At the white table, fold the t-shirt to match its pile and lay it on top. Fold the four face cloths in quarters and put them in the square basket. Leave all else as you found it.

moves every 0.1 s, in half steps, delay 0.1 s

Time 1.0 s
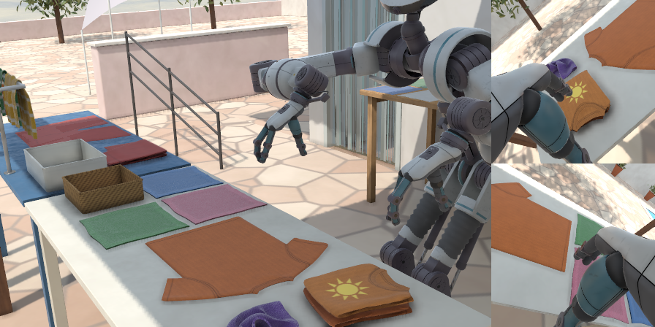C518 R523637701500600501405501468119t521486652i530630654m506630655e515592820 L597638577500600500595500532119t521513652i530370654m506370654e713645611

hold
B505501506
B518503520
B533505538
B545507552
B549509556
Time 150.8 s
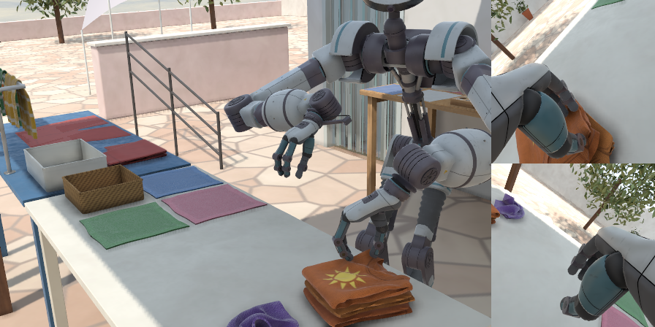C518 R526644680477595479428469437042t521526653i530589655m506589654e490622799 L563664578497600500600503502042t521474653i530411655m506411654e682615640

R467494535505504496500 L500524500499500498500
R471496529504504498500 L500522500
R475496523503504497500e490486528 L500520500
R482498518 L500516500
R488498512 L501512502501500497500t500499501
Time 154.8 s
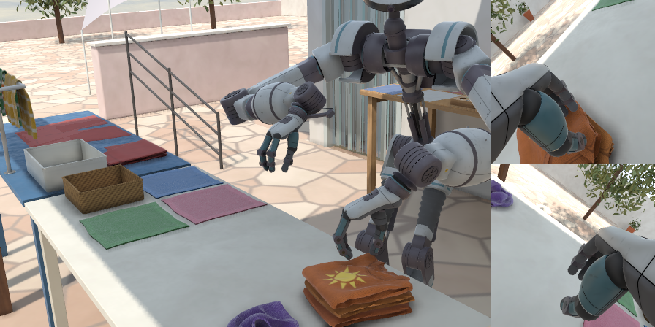C518 R518642688480597483425474439042t521526653i530589655m506589654e487619809 L562658579494600500600506502042t522473653i530411655m506410655e684615639

L474446532499508513500e510492498
L463446546501512517500e504496498
L455446553502514516500
L451454559502514516500
L451456559502512514500
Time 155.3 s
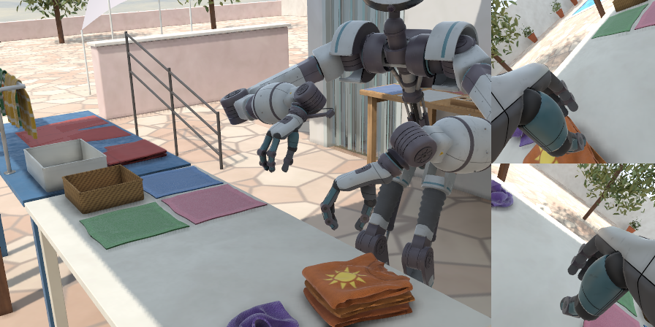C518 R518642688480597483425474439042t521526653i530589655m506589654e487619809 L553643590480598501598520492042t521473654i530411655m506411654e684615639

L453462559503510512500
L452462557503510512500
L452466557503508512500e480504500
L452470557502508510500e478502500
L454474556501508508500e475504502
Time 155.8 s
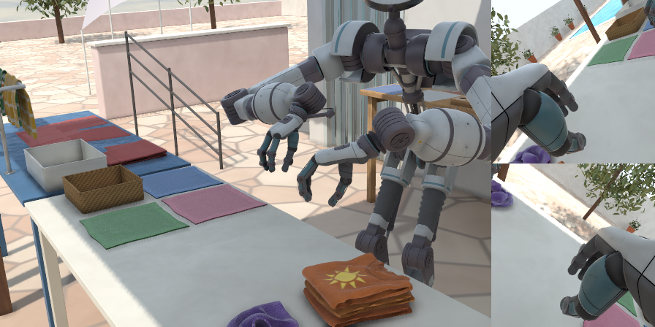C518 R518643688480597483425474439042t521526653i530589655m506589654e487619809 L539633606470595505594531484042t521473654i530411655m506410654e679616640

L455476553503506507500e473506503
L456482551502504506500e475506502
L459484547500504506500
L464488543502504504500
L470490536502504504500
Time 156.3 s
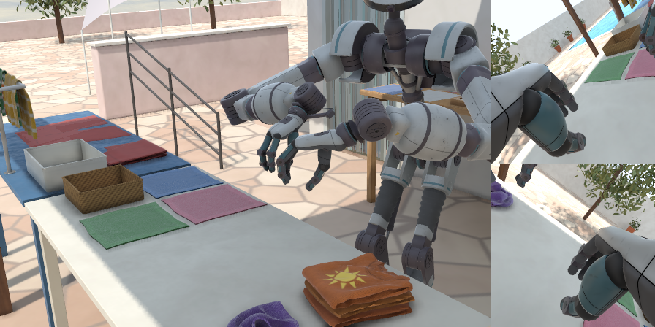C518 R518642688480597483425474439042t521526653i530589655m506589654e487619809 L526627621465593508591536479042t521473654i530411655m506410654e671618640

L477492527
L482496520501502502500
L491498510
hold
hold
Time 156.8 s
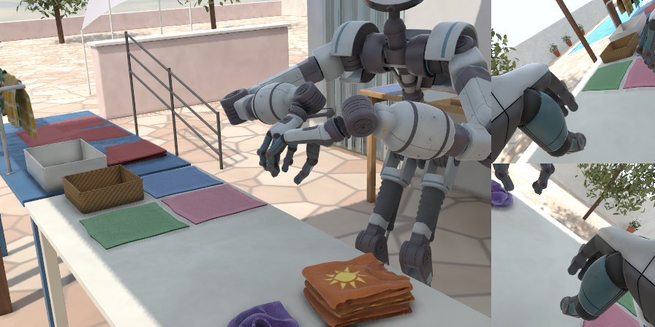C518 R518642688480597483425474439042t521526653i530589655m506589654e487619809 L523626626464593509590537478042t521473654i530411655m506410654e668619641

L500500500
hold
B501499499
B502495495
B504489488
B506482482
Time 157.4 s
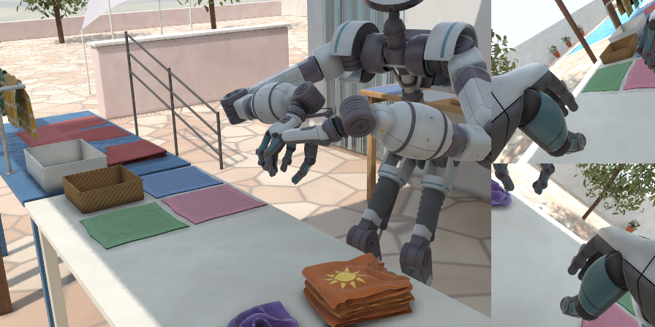C518 R515642691480597484424474440042t521526653i530589655m506589654e485619813 L518626628463593510589538477042t521473654i530411655m506411654e664619641

B508476477
B509472473
B510469470
B511466468
B512465466
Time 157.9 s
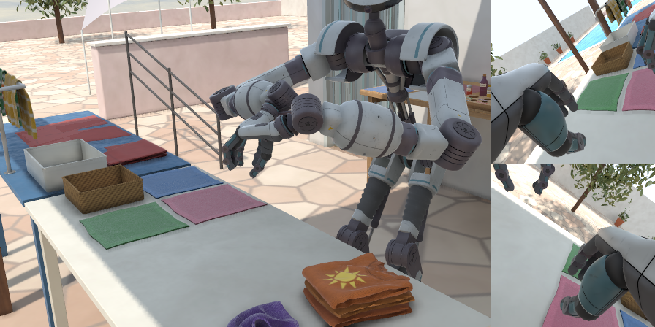C518 R486642715478597486418474449042t521526653i530589655m506589654e473619836 L482626653465593514586538466042t521473654i530411655m506411654e632619648

B512465465
B511466466
B510467468
B509470471
B508474475
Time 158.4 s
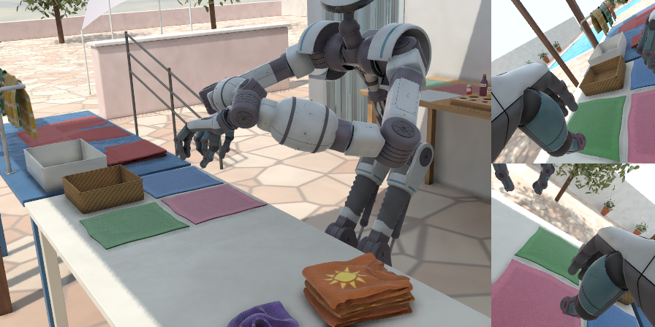C518 R459643744477597489412474460042t521526653i530589655m506589654e461619866 L448626683467593518582537456042t521473654i530411655m506410654e596619659

B507480480
R503500497 B506485485
B504491491
hold
hold
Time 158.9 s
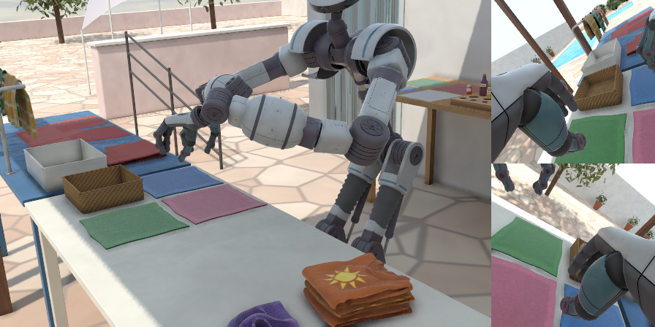C518 R452643753477597490411474463042t521526653i530589655m506589654e458619878 L438626693468593519580537453042t521473654i530411655m506410654e582619665

L506498498500498500500
R500500500t500497500i500504500m500504500 L512502504499492498500t500503500i500497500m500497500
R494502502501498497500t500496500 L519506509498486494500t500504500i500496500m500496500
R493504505 L526510511497480493500
R495504504500498496500 L531512511497476493500
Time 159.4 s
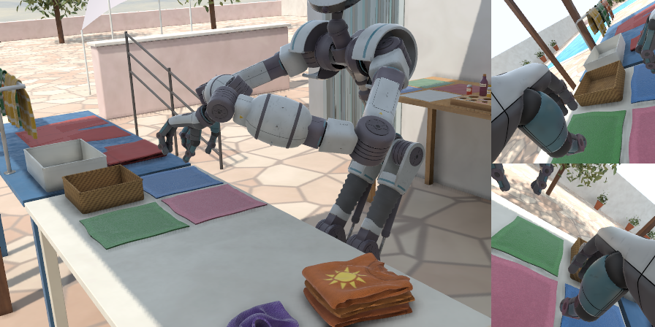C518 R451643753478597490411475462049t521523653i530593655m506593654e458619879 L442627694470594514586534461049t521476654i530407655m506407654e587618662

R496510502502496495500 L535518511497474493500
R496514500502496495500 L538524512496474491500
R494518502502498495500 L538530514497472488500
R493522503502498495500 L537532515498470490500
R493526503504496494500 L537538517498468490500
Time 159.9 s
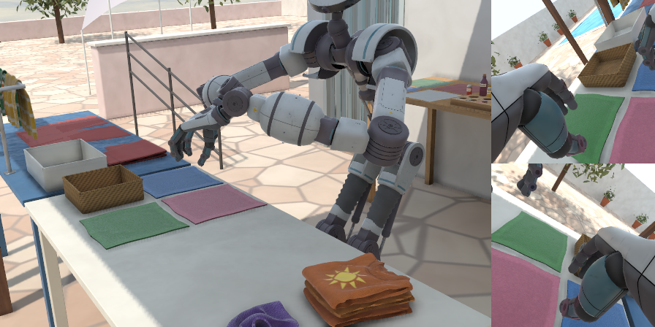C518 R450647754483598492411481459050t521523653i530593655m506593654e459619881 L452634696475597504596525484050t521477654i530407655m506407654e596619660

R494530502504494494500 L539544516500468489500e520512500
R494534500502496495500 L539548516500468489500
R494538500502496495500 L537552517499468487500
R496540500504494494500e504502509 L534556520502470488500
R494540502504496494500e503500507 L534556518502470488500
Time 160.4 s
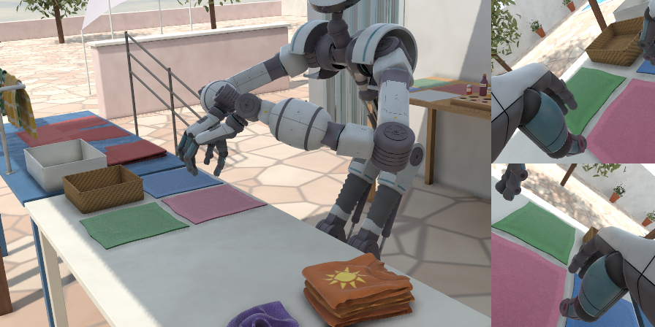C518 R449657754489599495412487454050t521523653i530593655m506593654e460621883 L463648701485599498598515514050t521477654i530407655m506407654e601625662

R494538500504496494500 L534558518502470488500
R496540500503496492500 L530558520501472491500
R496540500502496495500 L527556519501474491500
R497542499502496495500 L525556518502476490500
R497544499502496495500 L521558515503480492500e500526515
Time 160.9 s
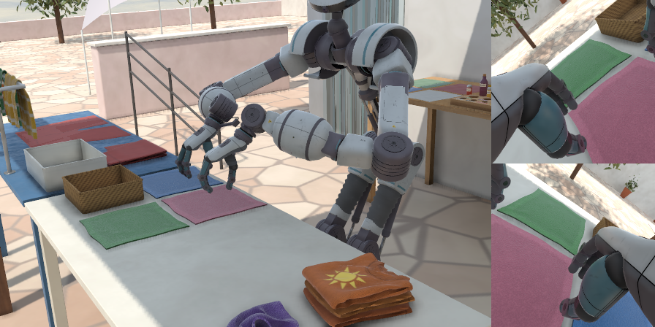C518 R448669755495600498413495450050t521523653i530593655m506593654e461624884 L472665706495600498591506542050t521477654i530407655m506407654e601634667

R496544500502496495500 L521560513502482495500e504526514
R497542499502496495500 L518556512500484496500e502526516
R497538499 L514548512500486496500e500524515
R498520501500498500500 L507526506501492497500
hold
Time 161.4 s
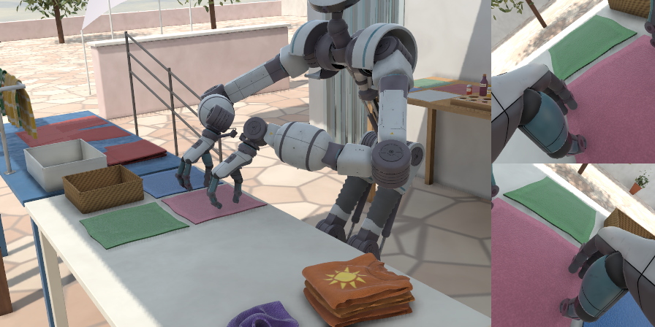C518 R448678755498600499415498448050t521523653i530593655m506593654e463627885 L476677708498600499585502552050t521477654i530407655m506407654e602640670

R500498500500500500500
hold
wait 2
R498500501 L498500501
R499498503
R499498503 L499500503
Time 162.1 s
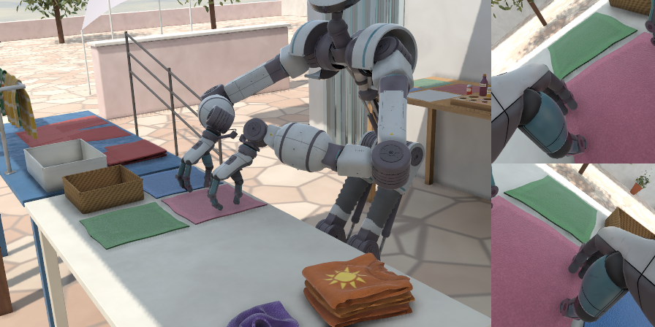C518 R448678755498600499415498448050t521523653i530593655m506593654e463627885 L476676708498600499585502552050t521477654i530407655m506407654e602640670

hold
hold
hold
R499506498 L499506498
R499514498 L497514499
R499520498 L497518499
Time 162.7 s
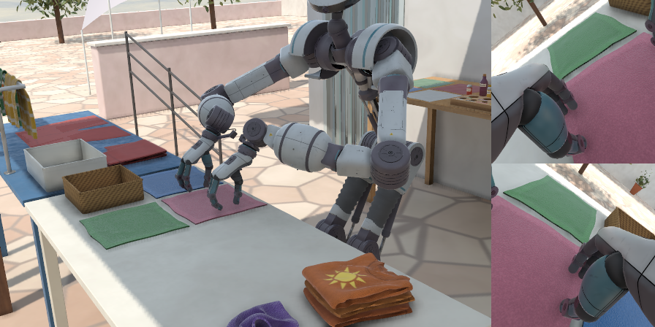C518 R447679755498600499415498448050t521523653i530593655m506593654e463627885 L475677708498600499585502552050t521477654i530407655m506407654e602640671

R497520499502500499500e499500498 L496520500
R497518499 L496518500
R499514498499500498500 L497516499
hold
Rt501500500
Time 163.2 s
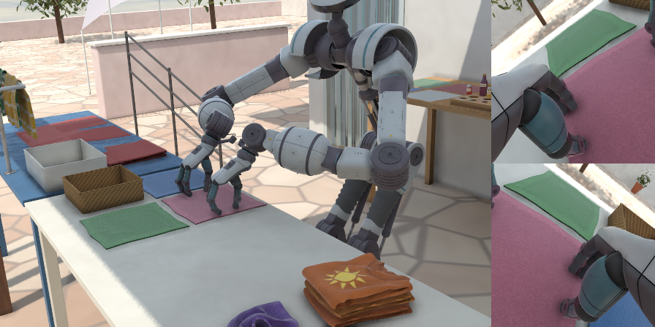C518 R447682754499600500415499448050t520523653i530593655m506593654e463628885 L475681708498600499585502552050t521478653i530407655m506407654e602641671

R497508499i499500500
hold
Rt502500500
Rm500501501
Rt501502500i500497500m500499501 Lt500496500i500502500m500501501
Rt501505500i500494499m500496500 Lt500493500i500506500m500505501
R500506500i500494500m500495500 L500508500m500505500
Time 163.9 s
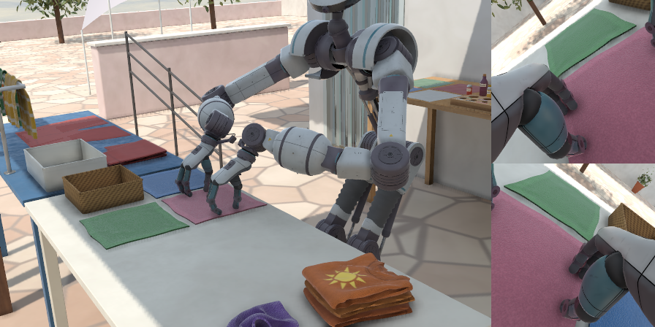C518 R447682754499600499415499448049t521523653i529592655m506592655e463628884 L475681708499600499585502552049t521477654i530408655m506407655e602641671

Rt501505500i500495500m500495500 Li500506500m500506500
Rt501504500i500495500m500495500 L499506498t501494500i500506500m500506500
Rt501504500i500494500m500495500 Li500506500m500506500
Rt500505500i500495500m500495500 Lt500494500i500507500m500506500
Rt500505500i500495500m500495500 Lt500494500i500507500m500506500
